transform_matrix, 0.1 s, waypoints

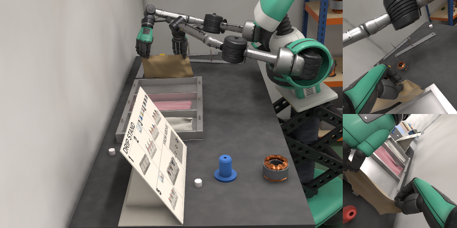R 685 -301 162, 18 -3 -98, 20 98 1, 0, tips 15 40 124, 21 51 126, 3 49 125, -13 47 122, -28 48 109. L 502 -263 146, 0 0 -100, 20 98 0, 0, tips 16 -49 121, 19 -62 126, 3 -56 125, -13 -52 122, -28 -54 109. Base. Camera 769 1659 845, -8 -88 -46, -99 13 -7
right matrix: -0.964 0.196 0.180 0.685 0.194 0.981 -0.028 -0.301 -0.182 0.008 -0.983 0.162; gripper: 0.000; thumb: 0.015 0.040 0.124; index: 0.021 0.051 0.126; middle: 0.003 0.049 0.125; ring: -0.013 0.047 0.122; little: -0.028 0.048 0.109
left matrix: -0.981 0.196 0.003 0.502 0.196 0.981 -0.003 -0.263 -0.004 -0.002 -1.000 0.146; gripper: 0.000; thumb: 0.016 -0.049 0.121; index: 0.019 -0.062 0.126; middle: 0.003 -0.056 0.125; ring: -0.013 -0.052 0.122; little: -0.028 -0.054 0.109
base: 0.000 0.000 0.000

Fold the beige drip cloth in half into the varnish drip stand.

right matrix: -0.966 0.204 0.160 0.684 0.202 0.979 -0.030 -0.301 -0.163 0.003 -0.987 0.154; thumb: 0.020 0.075 0.106; index: 0.019 0.031 0.116; middle: 0.005 0.040 0.120; little: -0.028 0.049 0.109
left matrix: -0.979 0.203 0.005 0.502 0.203 0.979 -0.004 -0.262 -0.006 -0.002 -1.000 0.139; thumb: 0.019 -0.072 0.108; index: 0.020 -0.039 0.117; middle: 0.005 -0.048 0.121; ring: -0.013 -0.054 0.122
